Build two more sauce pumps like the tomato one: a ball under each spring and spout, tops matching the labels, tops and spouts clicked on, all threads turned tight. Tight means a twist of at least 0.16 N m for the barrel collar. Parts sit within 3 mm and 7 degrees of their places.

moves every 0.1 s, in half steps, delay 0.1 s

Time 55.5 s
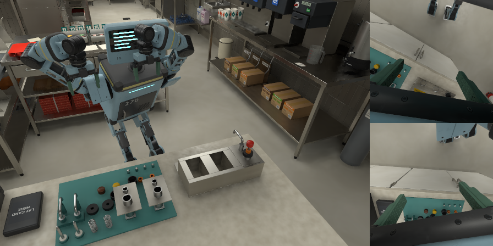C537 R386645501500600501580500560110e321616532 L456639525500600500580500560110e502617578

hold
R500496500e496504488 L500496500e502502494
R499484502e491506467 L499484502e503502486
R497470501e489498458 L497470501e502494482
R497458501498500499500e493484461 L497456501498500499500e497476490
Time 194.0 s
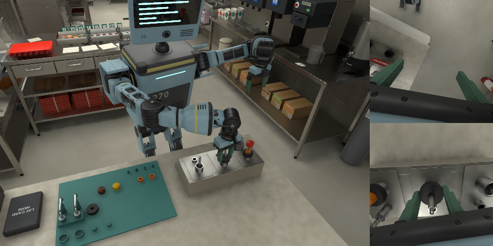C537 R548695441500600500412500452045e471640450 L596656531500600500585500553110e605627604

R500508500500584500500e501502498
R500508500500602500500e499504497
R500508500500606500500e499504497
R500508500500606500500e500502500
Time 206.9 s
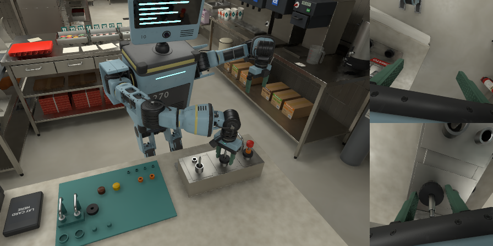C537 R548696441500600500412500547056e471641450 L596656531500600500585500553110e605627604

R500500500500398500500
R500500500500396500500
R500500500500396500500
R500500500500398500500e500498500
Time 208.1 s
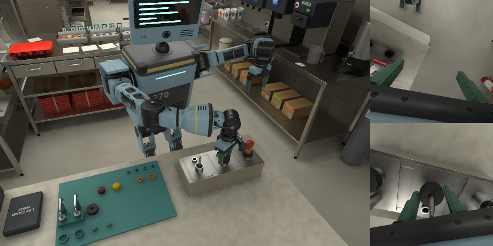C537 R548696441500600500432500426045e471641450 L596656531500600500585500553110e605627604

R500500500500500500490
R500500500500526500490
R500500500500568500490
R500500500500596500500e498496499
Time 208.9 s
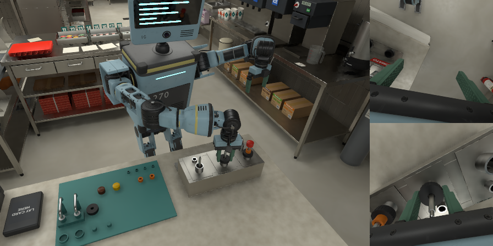C537 R548696441500600500400500510045e471641450 L596656531500600500585500553110e605627604

R500500500498602499500
R500500500500602500500e498498499
R500500500500604500500
R500500500498604499500
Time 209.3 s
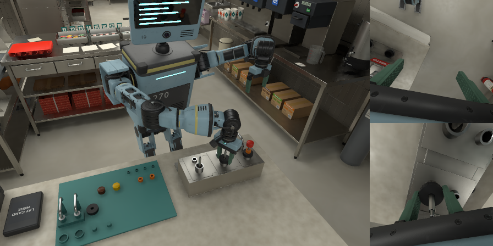C537 R548696441500600500436500577045e471641450 L596656531500600500585500553110e605627604

R500500500498602499500e498498499
R500500500498602499500
R500500500498604499500
R500500500498604499500e500496500
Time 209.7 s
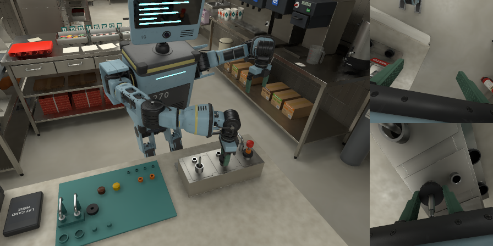C537 R548696441500600500509500600045e471641450 L596656531500600500585500553110e605627604

R500500500498602499500
R500500500498602499500
R500500500500604500500
R500500500500604500500e502496501
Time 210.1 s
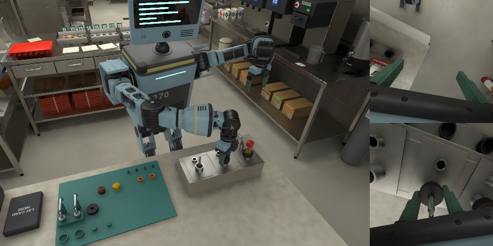C537 R548697441500600500576500564045e471641450 L596656531500600500585500553110e605627604

R500500500499602502500
R500500500500602500500
R500500500500604500500
R500500500499604502500e504494501
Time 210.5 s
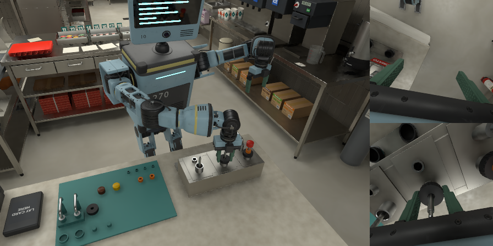C537 R548697441500600500600500492045e471641450 L596656531500600500585500553110e605627604

R500500500500602500500
R502500501500602500500
R502500501500602500500
R500500500500576500500e501496503
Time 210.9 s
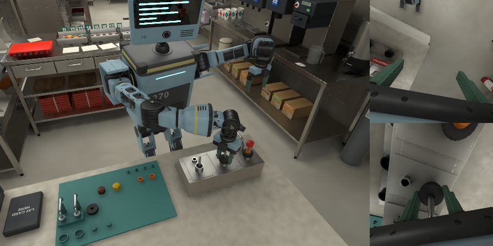C537 R548697441500600500565500424045e471641450 L596656531500600500585500553110e605627604

R500500500500534500500
R500500500500508500500
hold
R500500500500500500511
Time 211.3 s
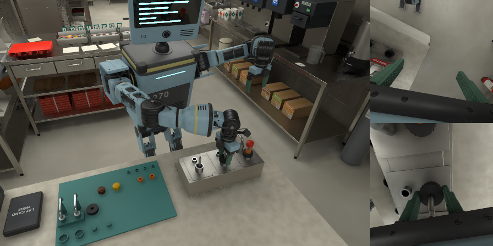C537 R548697441500600500545500411045e471640450 L596656531500600500585500553110e605627604

hold
hold
hold
hold
R500500500500474500500
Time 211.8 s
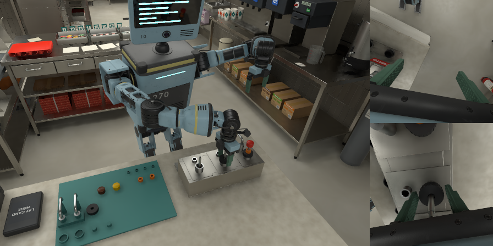C537 R548697441500600500545500411056e471640450 L596656531500600500585500553110e605627604

R500500500500432500500
R500500500500404500500
R500500500500398500500e503498499
R500500500499398502500
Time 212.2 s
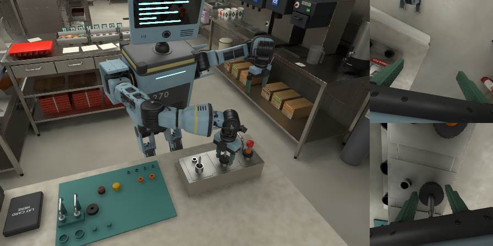C537 R548697441500600500584500446056e471641450 L596656531500600500585500553110e605627604

R500500500499398502500
R500498500500396500500
R500500500500396500500e500496500
R500500500500398500500
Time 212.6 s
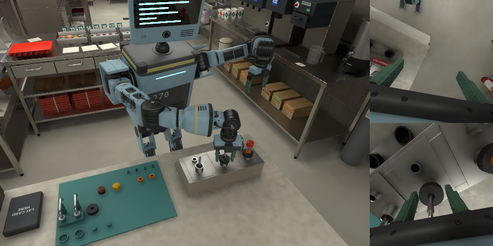C537 R548697441500600500598500521056e471641450 L596656531500600500585500553110e605627604

R500500500500398500500
R500502500502398501500
R500500500499398502500e502498501
R500500500500398500500
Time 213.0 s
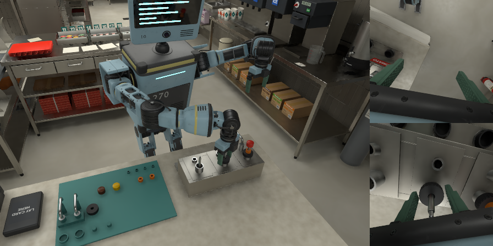C537 R548697441500600500556500583056e471641450 L596656531500600500585500553110e605627604

R500500500500396500500
R501500498500398500500e502496501
R500500500500398500500
R500498500500398500500
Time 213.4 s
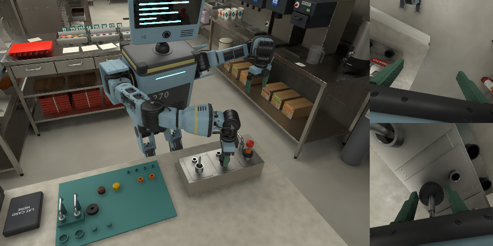C537 R548697441500600500481500598056e471641450 L596656531500600500585500553110e605627604

R500500500500398500500
R500500500500396500500e501498503
R500500500500396500500
R500500500498398499500
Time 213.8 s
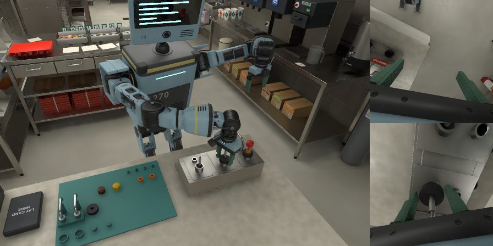C537 R548696441500600500417500556056e471641450 L596656531500600500585500553110e605627604

R500504500500398500500
R500500500500398500500e500496500
R500498500500398500500
R500498500500396500500
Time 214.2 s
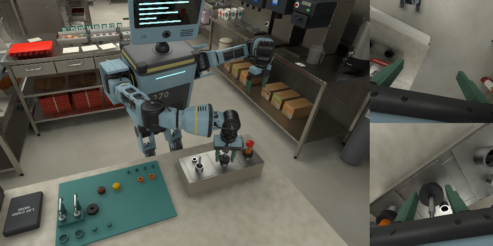C537 R548697441500600500402500482056e471641450 L596656531500600500585500553110e605627604

R500502500500398500500
R502502501500424500500
R500500500500466500500
hold
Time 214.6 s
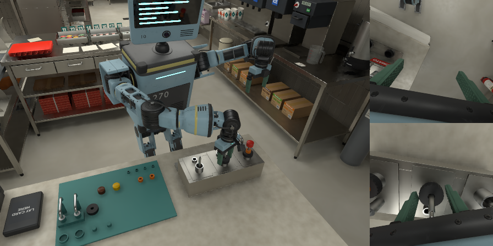C537 R548697441500600500431500427056e471642450 L596656531500600500585500553110e605627604

hold
R500500500500500500460
R500500500500500500460
R500500500500500500460
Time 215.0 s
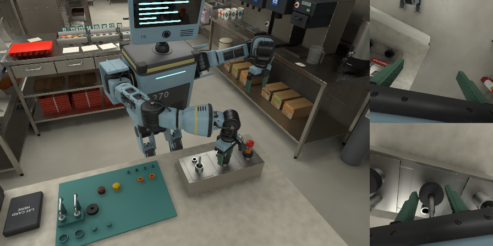C537 R548697441500600500432500427046e471642450 L596656531500600500585500553110e605627604

R500500500500500500490
R500500500500502500490e501492498
R500500500500528500490
R500500500500566500500
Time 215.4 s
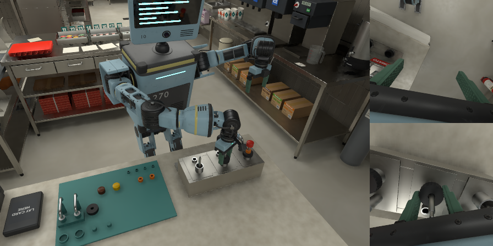C537 R548697441500600500430500429045e471641450 L596656531500600500585500553110e605627604

R500500500500592500500
R500500500500600500500e500498500
R500500500500600500500
R500500500500598500500
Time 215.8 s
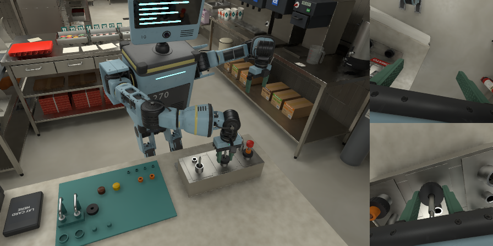C537 R548697441500600500401500489045e471641450 L596656531500600500585500553110e605627604

R500500500500600500500
R500500500500600500500e502494501
R500500500500600500500
R500500500500600500500
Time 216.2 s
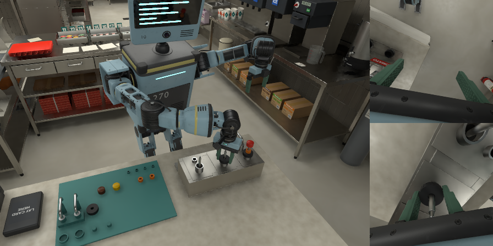C537 R548697441500600500420500560045e471641450 L596656531500600500585500553110e605627604

R500500500500600500500
R500500500500600500500e502496501
R500500500500600500500
R500500500500600500500
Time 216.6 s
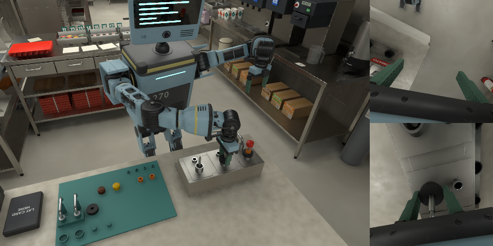C537 R548697441500600500483500599045e471641450 L596656531500600500585500553110e605627604

R500500500500600500500
R500500500500600500500e502496501
R500500500500600500500
R500500500500598500500
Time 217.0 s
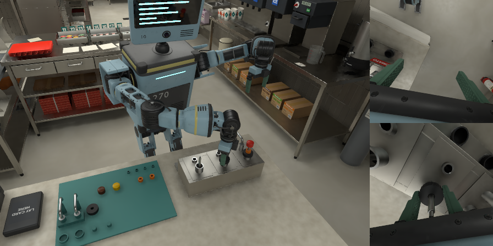C537 R548697441500600500556500583045e471641450 L596656531500600500585500553110e605627604

R500500500500586500500
R500500500500564500500
R500500500500550500500e500494500
R500500500500546500500
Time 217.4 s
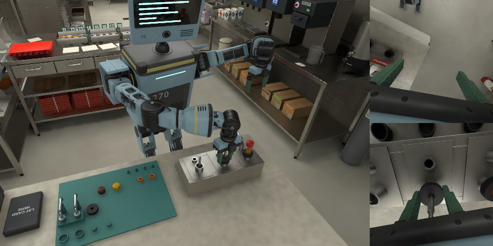C537 R548697441500600500592500539045e471641450 L596656531500600500585500553110e605627604

R500500500500546500500
R500500500500546500500
R501500498500536500500
hold
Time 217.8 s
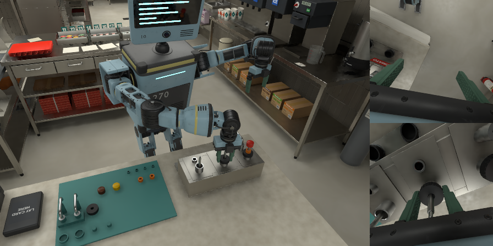C537 R548697441500600500600500507045e471641450 L596656531500600500585500553110e605627604

hold
R501500498500502500517
hold
hold
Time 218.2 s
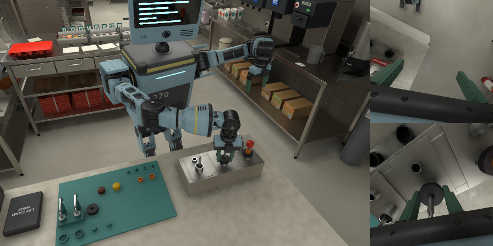C537 R548697441500600500600500503059e471641450 L596656531500600500585500553110e605627604

hold
hold
R499486502
R499464502
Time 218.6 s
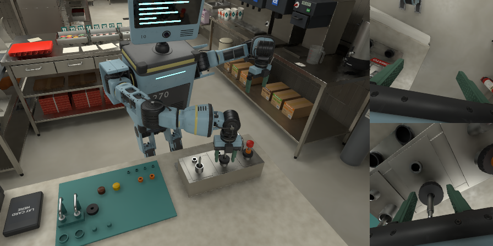C537 R548696441500600500600500503062e471640450 L596656531500600500585500553110e605627604

R496438499500490500500
R492418497500476500500
R477408492500468500500e480446491
R458408487500466500500
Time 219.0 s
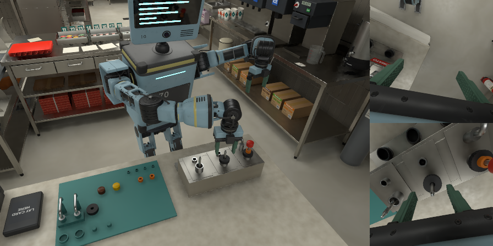C537 R546679440500600500598500518062e469632449 L596656531500600500585500553110e605627604

R435420481500466500500
R416440474502466501500
R403464468502468501500
R396484465500468500500e403494457
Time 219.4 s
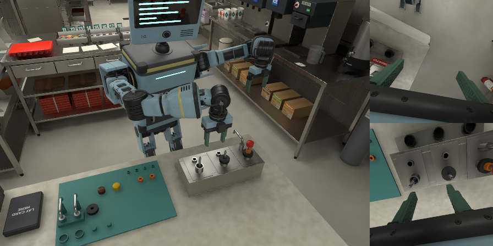C537 R529666434501600500591500542062e453626440 L596656531500600500585500553110e605627604

R393500466499466502500e396502463
R395510467501466503500e398512470
R395520467502466501500e400520477
R395526467500466500500e397522485
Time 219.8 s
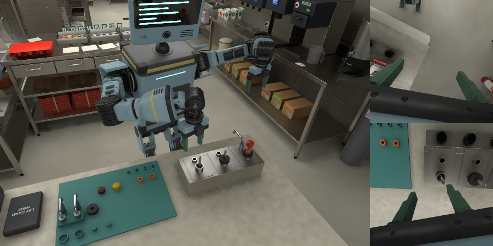C537 R506667427500600500577500564062e430628433 L596656531500600500585500553110e605627604

R398530466500466500500e401522492
R399536468501466503500
R401538469501468503500
R401538467499468502500
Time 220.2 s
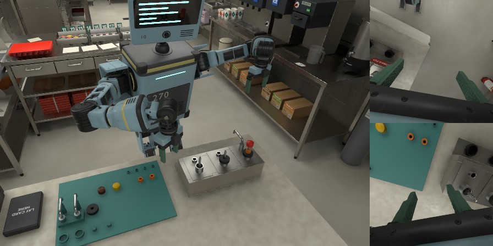C537 R483674419500600500558500582062e408633433 L596656531500600500585500553110e605627604

R401542467500466500500
R403544470500466500500
R403546470499466502500e419516526
R404546470499466502500e424512530
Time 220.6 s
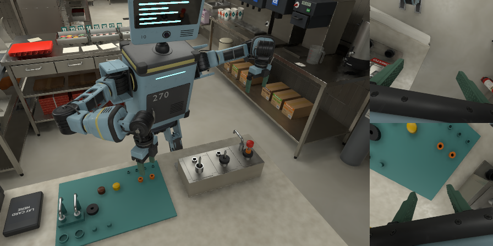C537 R462684412500600500535500594062e389639437 L596656531500600500585500553110e605627604

R407546469500466500500
R407550469500466500500
R405552468500468500500
R407552469500468500500
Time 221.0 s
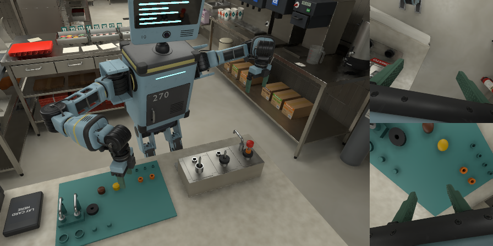C537 R441695405500600500510500599062e374642445 L596656531500600500585500553110e605627604

R409554470499466502500
R409556470499466502500
R412554473500466500500
R419552476500466500500
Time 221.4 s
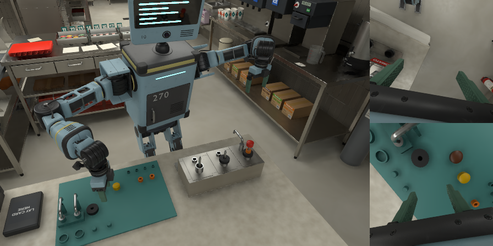C537 R421707399500600500485500599062e365645452 L596656531500600500585500553110e605627604

R437542480500470500500
R457530485500474500500
R475518491497484501500
R489512496497494501500
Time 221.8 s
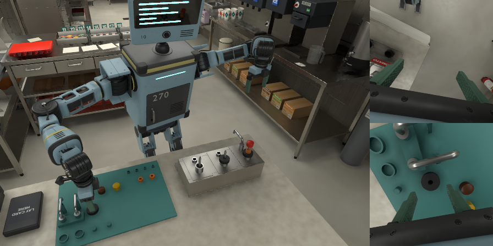C537 R411714395500600500466500594062e362646454 L596656531500600500585500553110e605627604

R494504498
R498502499
hold
hold
R500502500500500500494
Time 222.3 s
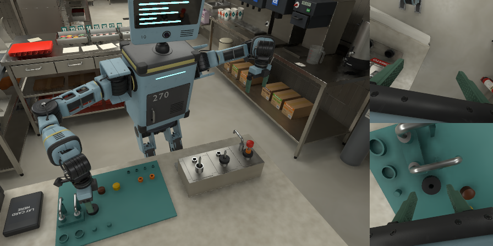C537 R410715395500600500466500594062e362646455 L596656531500600500585500553110e605627604

R500514500
R500528500
R500536500
R500536500
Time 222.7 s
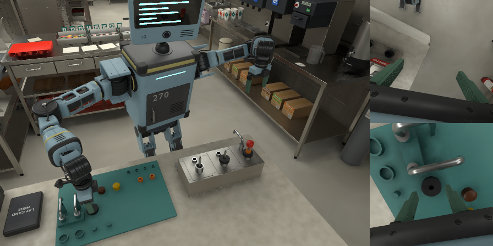C537 R410719395500600500466500594056e363647454 L596656531500600500585500553110e605627604

R500530500
R500520500
R500510500
hold
